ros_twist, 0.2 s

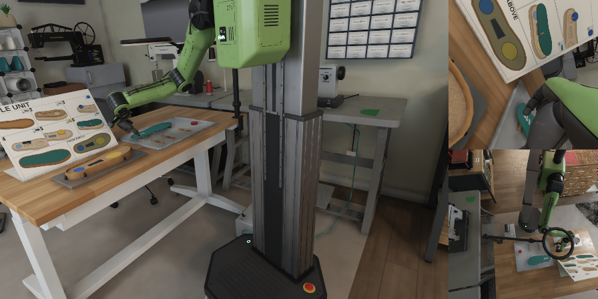R 276 -551 80, -55 -14 -82, 23 -97 2, 40, tips 15 9 125, 15 84 125, 6 44 74, -10 40 66. Base. Camera 655 674 464, -54 -75 -38, -79 61 -7

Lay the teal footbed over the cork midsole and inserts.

twist: {linear: {x: -0.004, y: 0.001, z: -0.002}, angular: {x: -0.01, y: 0.01, z: -0.04}}
gripper: {position: 0.040}
thumb: {thumb_x: 0.000, thumb_y: 0.000, thumb_z: 0.000}
index: {index_x: 0.000, index_y: 0.000, index_z: 0.000}
middle: {middle_x: 0.000, middle_y: 0.000, middle_z: 0.000}
ring: {ring_x: 0.000, ring_y: 0.000, ring_z: 0.000}
cmd_vel: {linear: {x: 0.000, y: 0.000}, angular: {z: -0.56}}
